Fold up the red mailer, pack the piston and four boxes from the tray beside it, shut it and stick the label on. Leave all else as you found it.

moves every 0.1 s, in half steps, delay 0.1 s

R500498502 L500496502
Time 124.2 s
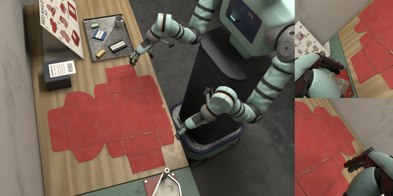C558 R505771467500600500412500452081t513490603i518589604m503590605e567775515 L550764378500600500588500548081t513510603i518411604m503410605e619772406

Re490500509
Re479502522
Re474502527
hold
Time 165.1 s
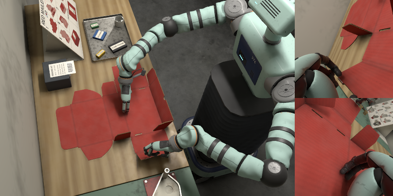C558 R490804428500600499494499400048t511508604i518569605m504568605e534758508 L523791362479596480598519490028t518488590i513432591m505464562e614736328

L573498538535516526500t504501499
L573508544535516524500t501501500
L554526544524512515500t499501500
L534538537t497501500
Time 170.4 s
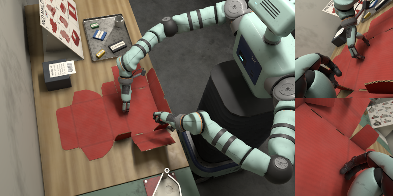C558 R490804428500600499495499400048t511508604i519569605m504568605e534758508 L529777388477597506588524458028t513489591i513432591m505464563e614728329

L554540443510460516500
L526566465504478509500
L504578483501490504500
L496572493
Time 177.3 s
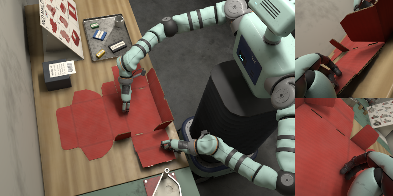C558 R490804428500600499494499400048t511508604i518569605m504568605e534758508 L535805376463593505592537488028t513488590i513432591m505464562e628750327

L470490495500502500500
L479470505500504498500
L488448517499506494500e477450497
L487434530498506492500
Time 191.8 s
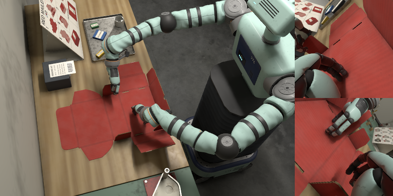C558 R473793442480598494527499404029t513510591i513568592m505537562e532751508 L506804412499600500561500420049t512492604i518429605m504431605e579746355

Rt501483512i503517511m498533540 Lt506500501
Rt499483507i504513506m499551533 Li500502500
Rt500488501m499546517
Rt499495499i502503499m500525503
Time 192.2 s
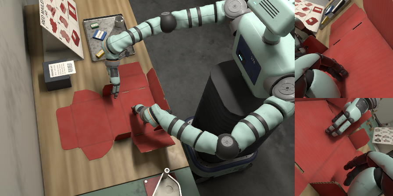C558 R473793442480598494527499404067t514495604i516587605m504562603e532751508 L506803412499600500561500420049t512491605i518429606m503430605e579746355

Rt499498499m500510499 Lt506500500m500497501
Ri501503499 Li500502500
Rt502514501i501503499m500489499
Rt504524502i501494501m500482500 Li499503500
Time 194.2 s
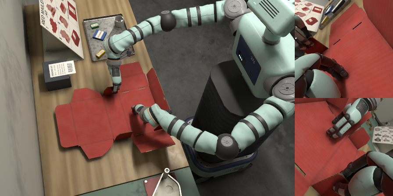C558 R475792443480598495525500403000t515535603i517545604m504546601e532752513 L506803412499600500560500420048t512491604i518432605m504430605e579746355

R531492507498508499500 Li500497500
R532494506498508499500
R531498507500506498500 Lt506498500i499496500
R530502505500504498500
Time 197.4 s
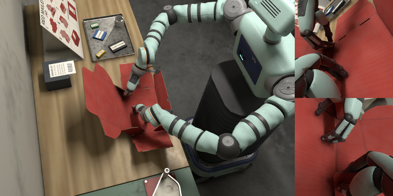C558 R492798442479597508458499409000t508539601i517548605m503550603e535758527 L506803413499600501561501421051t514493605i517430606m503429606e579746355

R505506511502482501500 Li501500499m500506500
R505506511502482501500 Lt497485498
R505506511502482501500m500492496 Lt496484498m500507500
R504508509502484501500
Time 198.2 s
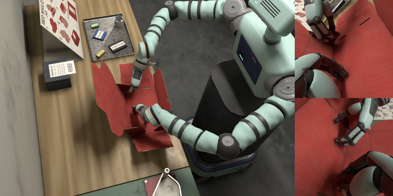C558 R495798446472596503483498402000t509539601i517548605m504549603e537757534 L506804413499600500561501421049t513491604i518430605m504429605e579746355

R511518510504488507500
R505514505503492505500 Lm500508500
R502510500
Lm500508500
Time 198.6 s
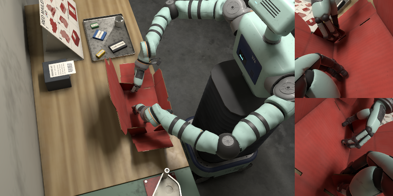C558 R496800448467594502490498401000t509539602i517547605m504549603e538758537 L506803413499600500561501421048t512490604i518430606m503429605e579746355

R500506498501500498500 Lt498487499
R500508498 Li500500499
R503514497501506498500 Lm500508500
R505520497501512498500 Lt498488499
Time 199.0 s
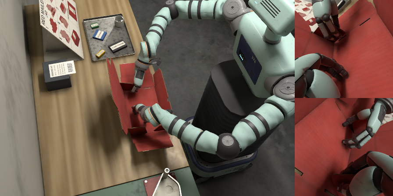C558 R497800448467594502489498401000t509539602i517547605m504549603e538758538 L506803413499600500561501421047t512490604i518430605m503430605e579746355

R505520495501514498500
R502516491501514496500
R500512490501514496500 Li500500501
R500510492501516496500 Lt498489499m500508500
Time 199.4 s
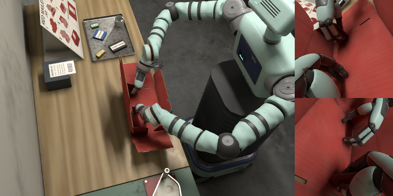C558 R498802447469595505478498402000t509539602i517548605m504549602e538760536 L506803413499600500561501421048t512490604i518430605m503430605e579746355

R498510490501516496500
R498510490501514498500
R498508490501514498500 Lt499489499
R498508490501514496500 Lt499490499
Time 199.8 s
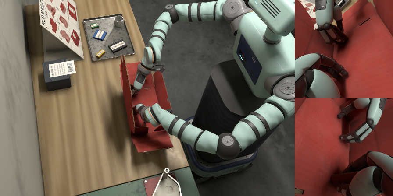C558 R497803446470595508467498406000t509538602i517547605m504549602e538762534 L506803413499600500561501421046t512490604i518430606m503432605e579746355

hold
R499508496501502498500 Lm501505500
Lt499491500i499501500m501504500
hold
L501526496t499492500i499499499m500502500
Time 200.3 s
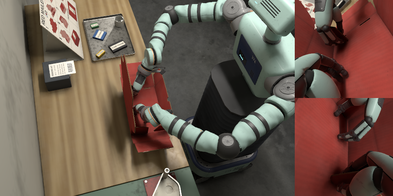C558 R497803445472595510462498407000t509538602i517547605m504549602e538762532 L506803413499600500561501421046t512490604i518430606m504433605e579746355

R500512498 L504498493t499499501i499493500m500494501
R500518498 L510464489t499507501i499486499m500486500
R500520500t508525485m500495499 L511426493t500515501i500487500m500482500
R502524501 L515406494t501516500m500487500e508440482
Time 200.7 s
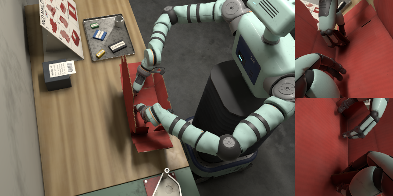C558 R497803445472596509462498407000t509538602i517547604m504548602e538763533 L507798411500600500561500421056t511491605i517420605m504425606e580744353

L515402492t501511499m500494500
R500524502 L515404484502498500500i501500501
L525416459502494501500
L537428431505490503500i500501500
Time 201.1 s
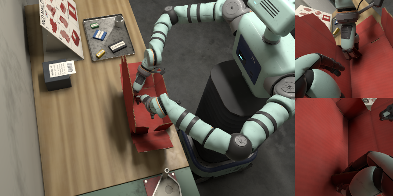C558 R497803445471595509462497407000t509538602i516547604m504548603e538763532 L511777408498600501562501421077t512505605i518415605m504416606e583731348

L545444408507488504500
L550460395510484506500
L551474391513476503500
L553482390515468501500e606482453
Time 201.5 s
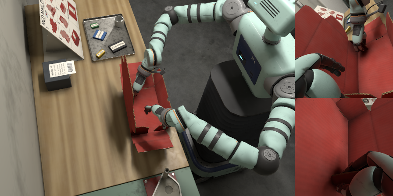C558 R497803445471595509462497407000t509538602i516547604m504548603e538763533 L521766388493600506570509430077t512505605i518416605m504416606e600725335

L555494388518458498500e610482463
L554506392522450497500e607484474
L549528406521454495500e589490484
L540552426517464496500e564496492
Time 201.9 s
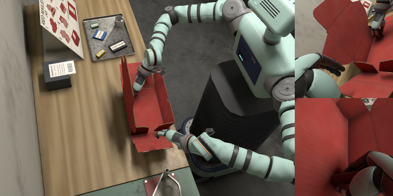C558 R497803445471595509462497407000t509538602i516547604m504548603e538763533 L533766365490598518589517458077t512505605i517416605m504416606e625722327

L521574460510480498500
L507586488
L502578500
L502560501
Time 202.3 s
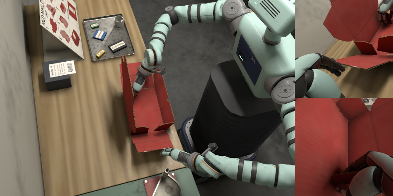C558 R497803445471595509462497408000t509538602i516547604m504548603e538763533 L538783358489597523594518471077t512505605i517416605m504416606e633724325

L500532502
hold
hold
hold
hold
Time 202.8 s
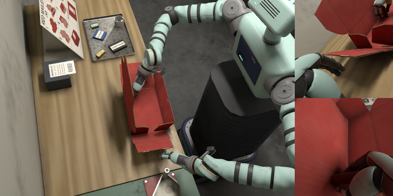C558 R497803445471595509462497408000t509538602i516547604m504548603e538763532 L538789358489597523594518471077t512505605i517416605m504416606e631728325

hold
L500498498
hold
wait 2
L497500530500496500500
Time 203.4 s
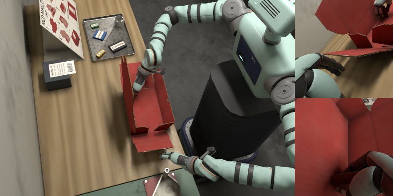C558 R497803445471595509462497408000t509538602i516547604m504548603e538763532 L538789357489597523594518471077t512505605i517416605m504416606e632727325

L493500557500492500500
L494500569500492502500
L495502571501492504500
L497504571503490503500
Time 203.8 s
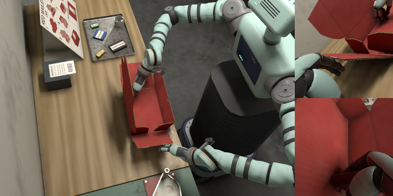C558 R497803445471595509462497408000t509538602i516547604m504548603e538763532 L538789367487597522595518475077t512505605i517416605m504416606e628726325

L500504566503488505500
L501506562502488508500
L504508559502486510500
L505506554501484512500
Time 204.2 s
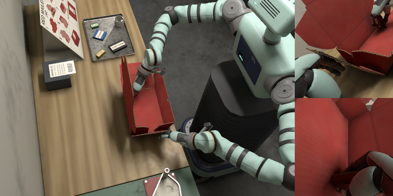C558 R497803445471595509462497408000t509538602i516547604m504548603e538763532 L537790382481596522596523483077t512505605i517416605m504416606e624733326

L508502548498484515500
L508496541496484517500
L508492533494484518500i502500501
L507488527492482518500
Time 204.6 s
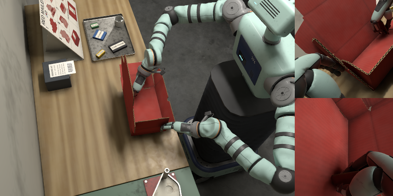C558 R497803445471595509462497408000t509538602i516547604m504548603e538763532 L539791392468593518594533495077t512505605i516416605m504416606e622746327

L504486526492482518500
L499488529490484517500i504498499
L495492530489484515500i503498499
L493494537488484511500
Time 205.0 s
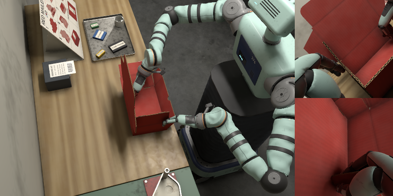C558 R497803445471595509462498407000t509538602i516546604m504548603e538763533 L540788397454588507589546506076t512505605i516419606m504416606e618757331

L491498539487486505500
L493502529490492502500i505496499e464532531
Le484506512
Li506499500
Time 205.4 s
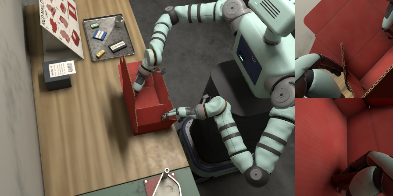C558 R497803445471595509462498407000t509537602i517546604m504548602e538763532 L538786403447585496584553512077t512505605i515415605m504416606e610769339

Li506500500
L495504503
L481504505498502492500i506502501
L464504505499498486500
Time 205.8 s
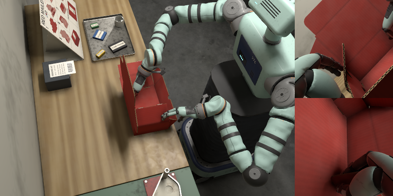C558 R497803445471595509462498407000t509537602i517546604m504548602e538763532 L538786403447585495584553513078t512505605i517414604m504416606e610769339

L456506505498498484500i505503501
L457508502500500482500
L466510502501502477500i502503501
L475512500500504475500t501499500
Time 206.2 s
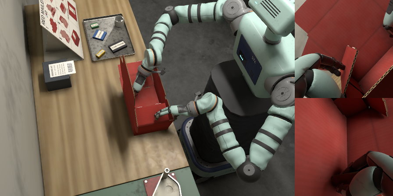C558 R497803445471595509462497407000t509537602i517546604m504548602e538763532 L531787404455589494588545514078t512506605i521415605m504416606e603768342

L484514500502506473500i500502501
L487514499502506473500e481472498
L491516498502510473500t501498500
L495520497502516473500i497500500
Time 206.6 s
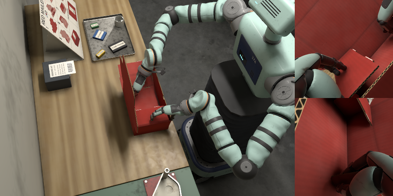C558 R497803445471595509462497407000t509538602i517546604m504548603e538763532 L528788404470595496594531512079t513506604i522417606m503414605e599763343

L500520492502522473500m500504501
L505516488500526475500t500499500i497499499
L511510487501532479500m498508501
L513506486500538484500t500501500m498510501
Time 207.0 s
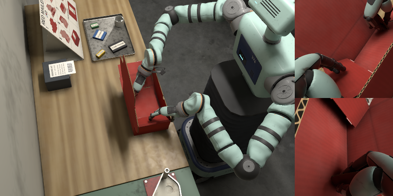C558 R497803445472595509462497407000t509538602i517546604m504548603e538763532 L529790403485599499599515497078t513505604i519417606m505410604e599758341

L515502484501542487500m498511502
L514502480500544490500m498511502
L509504479500544492500m498511501
L503504479501546494500m498511501
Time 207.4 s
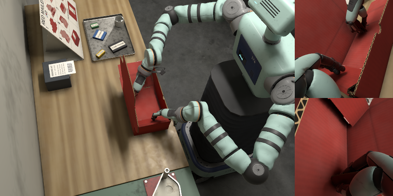C558 R497803445472595509462497407000t509537602i517546604m504548603e538763532 L532790401492600501594508467079t513506604i518416605m504413605e604753335

L499504478501548496500m498511501
L492504477502548500500
L486504477502548501500
L482506476504550501500m500509500
